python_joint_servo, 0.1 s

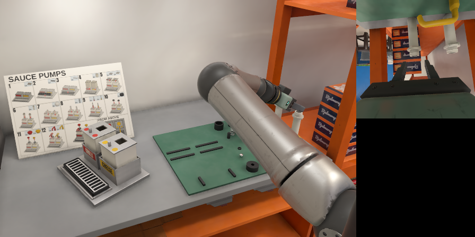R joints -13 69 -59 81 -13 31 91, 615 -403 944, 0 -88 -48, 100 0 0, 48. Torso joints 519. Camera -176 382 1458, 81 -32 -48, -37 -93 -1
arm.servo_j([-0.233, 1.210, -1.037, 1.418, -0.223, 0.532, 1.581])
arm.gripper.move(0.048)
torso.move(0.519)

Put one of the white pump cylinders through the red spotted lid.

arm.servo_j([-0.216, 1.223, -1.039, 1.404, -0.222, 0.524, 1.583])
